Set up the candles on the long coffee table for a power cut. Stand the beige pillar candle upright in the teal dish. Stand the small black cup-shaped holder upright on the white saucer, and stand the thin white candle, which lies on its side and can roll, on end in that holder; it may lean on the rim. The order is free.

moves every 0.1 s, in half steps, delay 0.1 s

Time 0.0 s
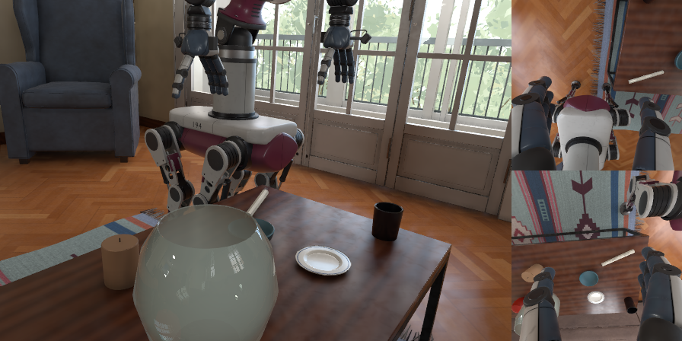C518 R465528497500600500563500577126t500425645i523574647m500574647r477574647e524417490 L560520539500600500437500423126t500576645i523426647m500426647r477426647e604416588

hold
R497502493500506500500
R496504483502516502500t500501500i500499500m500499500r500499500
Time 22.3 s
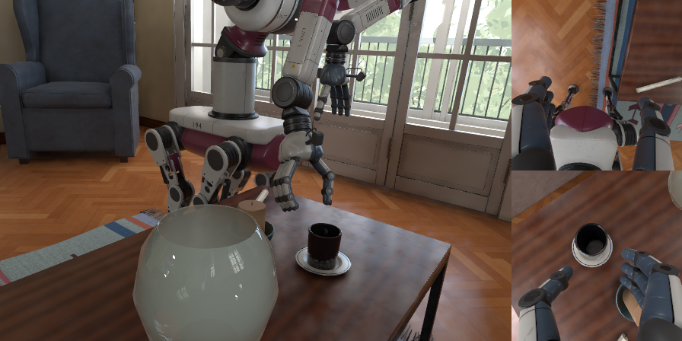C518 R529577440513591461405500468072t500455645i523545647m500545647r477544647e536447476 L560546539500600500437500423126t500576645i523426647m500426647r477426647e619448576

R454516586521532505500i500495500m500495500r500495500
R454518586521532505500t500505500i500495500e498500498
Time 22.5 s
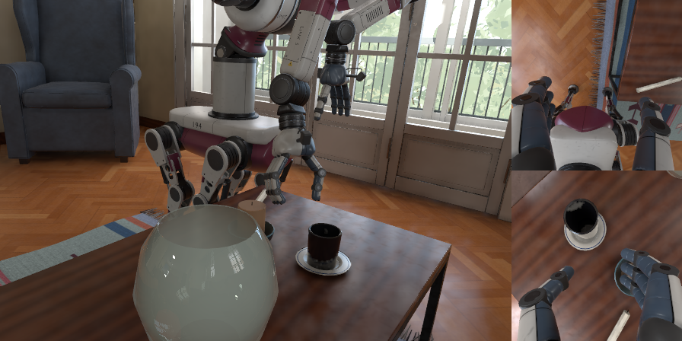C518 R525578447509593466403501476070t500456645i523543647m500544647r477543647e536446476 L560545539500600500437500423126t500576645i523426647m500426647r477426647e619447576

R453516584523532505500t500505500i500495500m500495500r500495500e492502492
R453516584524532503500t500505500i500495500m500495500r500495500e481504484
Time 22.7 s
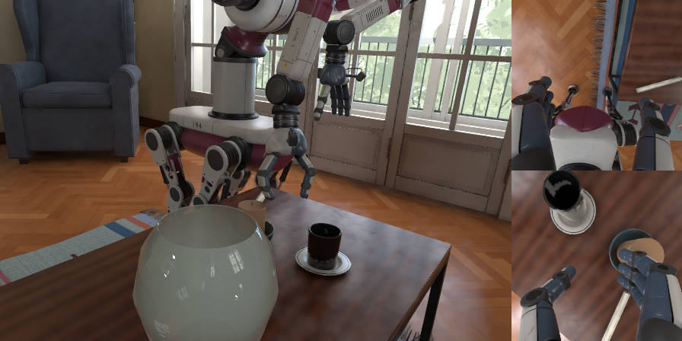C518 R521580456504596472401501488064t500459645i523540647m500541647r477540647e536446476 L560546539500600500437500423126t500576645i523426647m500426647r477426647e619448576

R453516584524532501500t500505500i500495500m500495500r500495500
R453518584523532499500t500505500i500495500m500495500r500495500
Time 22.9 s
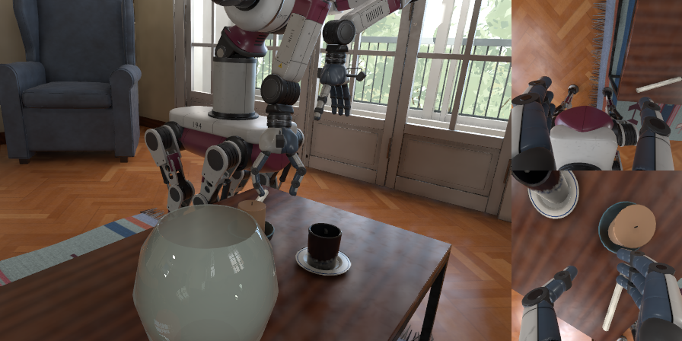C518 R515581465500598480400500500059t500462645i523537647m500538647r477537647e534447474 L560545539500600500437500423126t500576645i523426647m500426647r477426647e619447576

R453522584523530499500t500505500i500495500m500495500r500495500
R456526580521530497500t500505500i500495500m500495500r500495500
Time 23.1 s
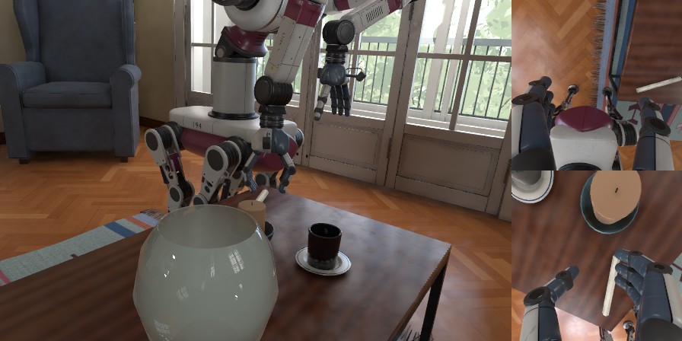C518 R511583474499599488401501511053t500464645i523535647m500535647r477535647e530448471 L560546539500600500437500423126t500576645i523426647m500426647r477426647e619447576

R463534566517524498500t500504500i500495500m500495500r500495500
R471540547513518497500i500498500m500498500r500498500e464550476
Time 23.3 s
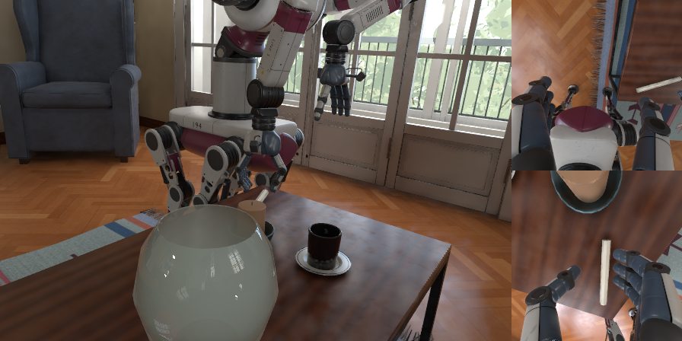C518 R506586483499600495402501522048t500467645i523532647m500533647r477532647e524452467 L560545539500600500437500423126t500576645i523426647m500426647r477426647e619447576

R484532525509510498500t500502500i500498500m500497500r500498500e478538487
R494520509t500504499i500498499m500497499r500498499e489522494
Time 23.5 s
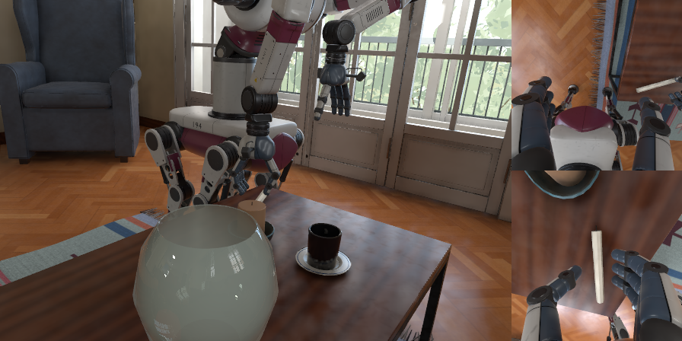C518 R504591487500600499404500527045t500468645i523530647m500531647r477530647e521457464 L560546539500600500437500423126t500576645i523426647m500426647r477426647e619447576

Rt500501500i500499500m500499500r500499500e497508497
R500504500m500499500
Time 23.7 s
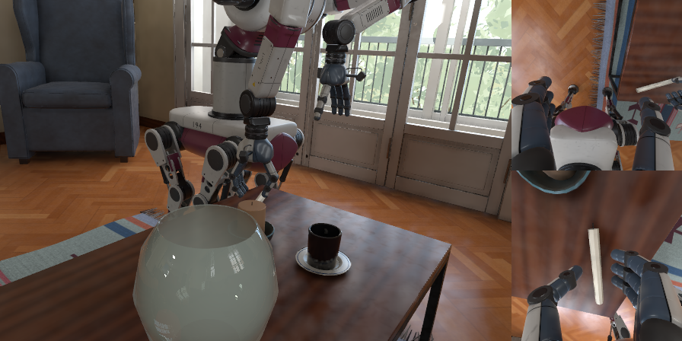C518 R503592488500600500404500528042t500470645i523529646m500529647r477529646e519460464 L560545539500600500437500423126t500576645i523426647m500426647r477426647e619447576

R500500500
hold
R500500500
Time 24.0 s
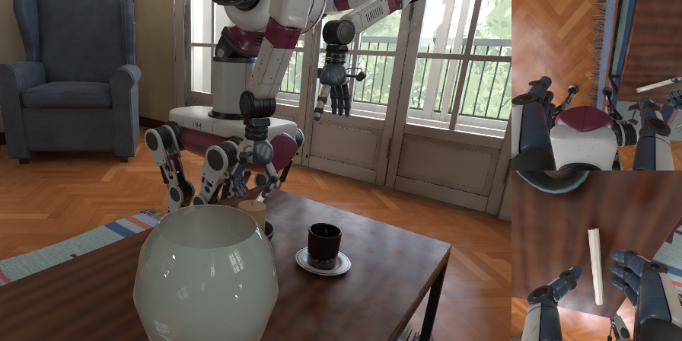C518 R503592488500600500404500528042t500469645i523530647m500529647r477529647e519460463 L560545539500600500437500423126t500576645i523426647m500426647r477426647e619447576

R503508503t500501500i500499500r500499500
R508518508t500504500i500496500m500496500r500496500
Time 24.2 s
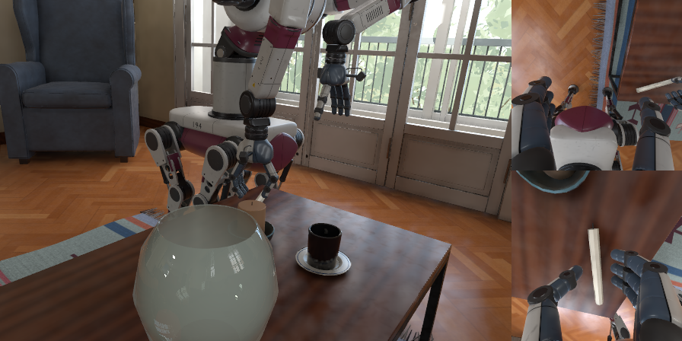C518 R503593488500600500404500528042t500469645i523530647m500529647r477529647e519460463 L560545539500600500437500423126t500576645i523426647m500426647r477426647e619447576

R507536506t500503500i500498500m500498500r500499500
R503550503t500506498i500497499m500496499r500497499
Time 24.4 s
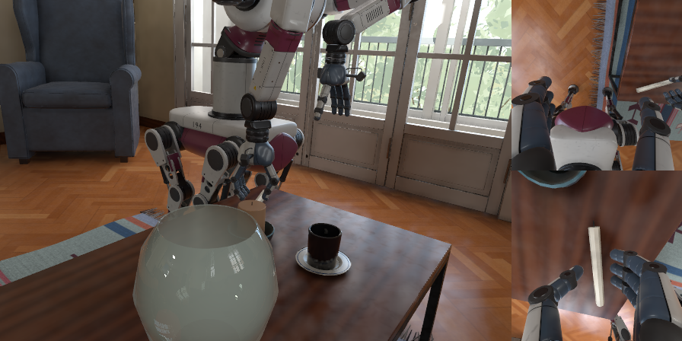C518 R504595489500600500404500528039t500471645i523528647m500527647r477527647e520462464 L560545539500600500437500423126t500576645i523426647m500426647r477426647e619447576

R500546500t500505500i500495500m500495500r500495500
R500530500
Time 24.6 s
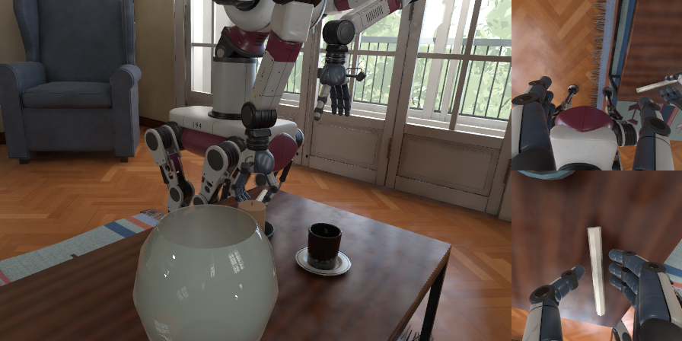C518 R504601489500600500404500528035t500473644i523526646m500526646r477526646e520467464 L560546539500600500437500423126t500576645i523426647m500426647r477426647e619448576

R502514500t500503501i500496500m500496500
Rt500504500i500495500m500495500r500495500
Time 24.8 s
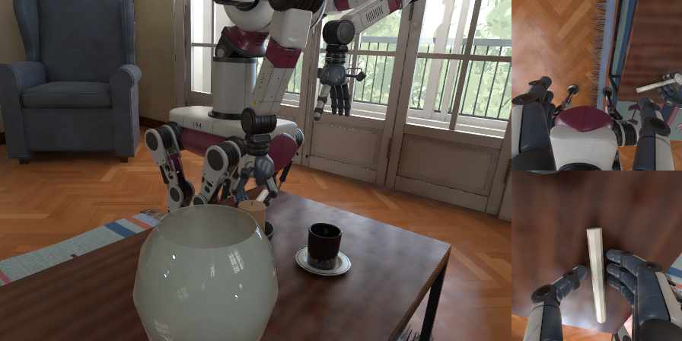C518 R504603489500600500404500528029t500476645i523523646m500522646r477523646e520470465 L560545539500600500437500423126t500576645i523426647m500426647r477426647e619447576

Rt500504500
Rt500505500i500496500m500496500r500495500
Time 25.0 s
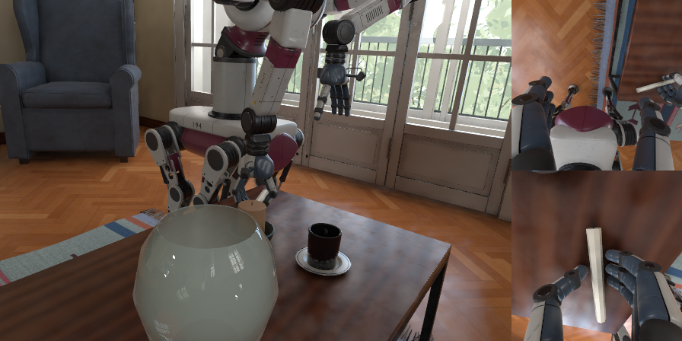C518 R504603489500600500404500528026t500477645i523521646m500521646r477522646e520471465 L560545539500600500437500423126t500576645i523426647m500426647r477426647e619447576

Ri500495500m500495500r500495500
Rt500504500r500496500
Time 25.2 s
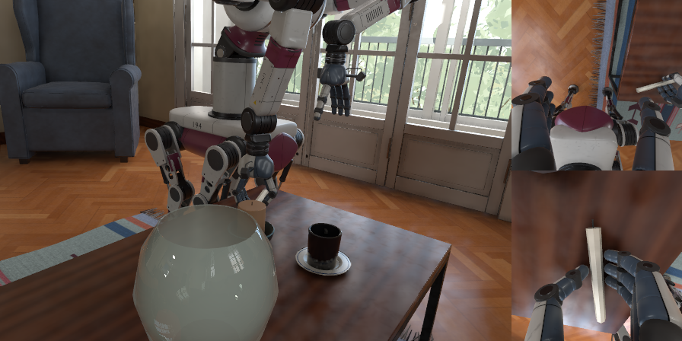C518 R504603489500600500404500528022t500479645i523519646m500519646r477519646e520471465 L560545539500600500437500423126t500576645i523426647m500426647r477426647e619448576

Rt500504500i500496500m500496500r500496500
Rt500505500i500496500m500496500r500496500
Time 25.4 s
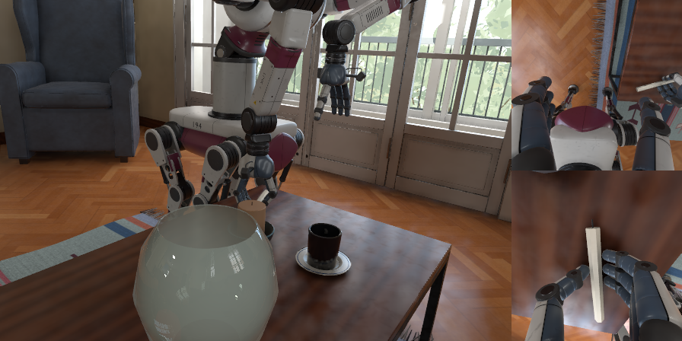C518 R505603489500600500404500528018t500480645i523517646m500516646r477517646e520471465 L560545539500600500437500423126t500576645i523426647m500426647r477426647e619448576

Ri500496500m500496500r500496500
Rt500500499i500495500m500495500r500495500
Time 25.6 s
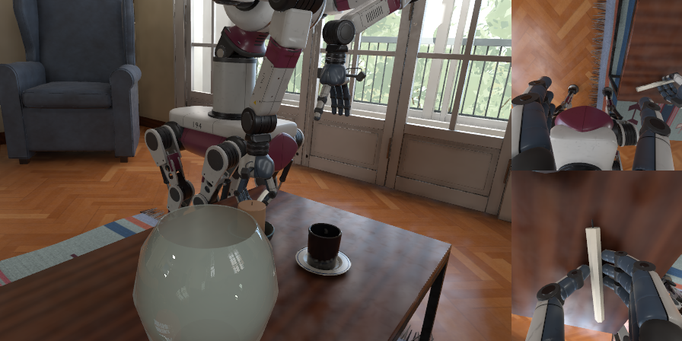C518 R505603489501600500404501528016t500481645i523515647m500515647r477515647e520471465 L560545539500600500437500423126t500576645i523426647m500426647r477426647e619448576

R498506500t500503499i500499500m500499500r500499500
Rt500508497i500498499m500498499r500498499
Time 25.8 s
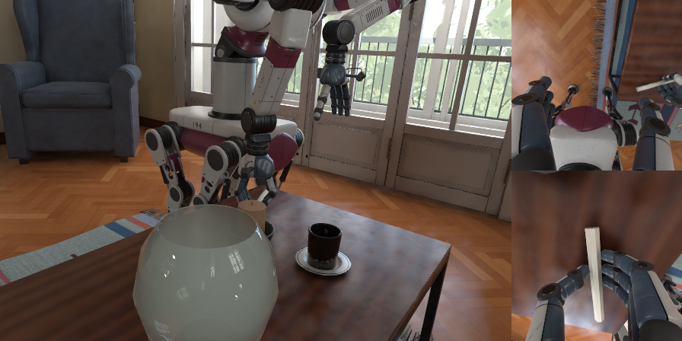C518 R505603489501600500404501528016t500480645i523514647m500514647r477514647e520471465 L560545539500600500437500423126t500576645i523426647m500426647r477426647e619448576

R500504498t500513495i500497498m500497498r500497498
R500492500498500502500t500514495i500496498m500496498r500496498
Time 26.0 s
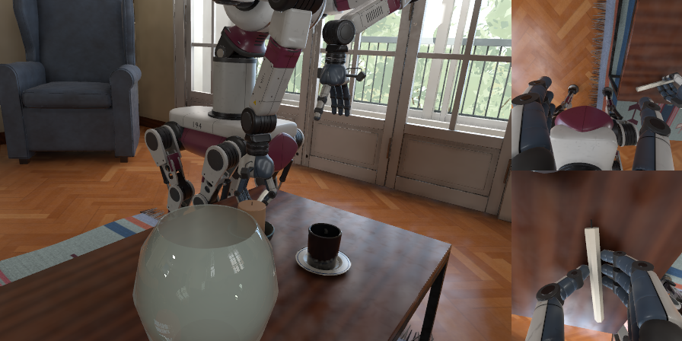C518 R505603489500600500404500528015t500481645i523514646m500514646r477514646e520471465 L560545539500600500437500423126t500576645i523426647m500426647r477426647e619448576

R500474498493502503500i500495498m500495498
R503446497487502503500t500511496m500494498r500494498e540454521
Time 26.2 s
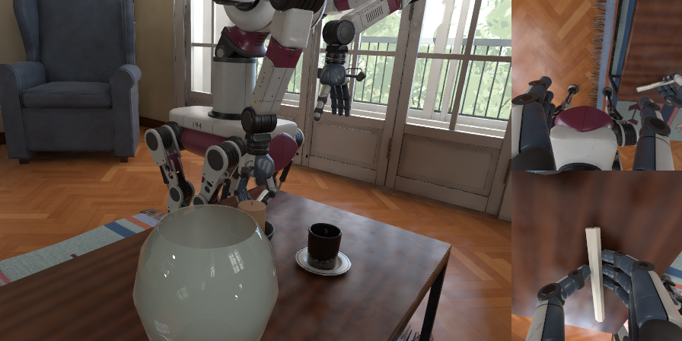C518 R505602489500600499404500528014t500483644i523515646m500515646r477514646e521470465 L560546539500600500437500423126t500576645i523426647m500426647r477426647e619448576

R508426492480502506500i500494498e558438533
R517420477471502510500e582434557
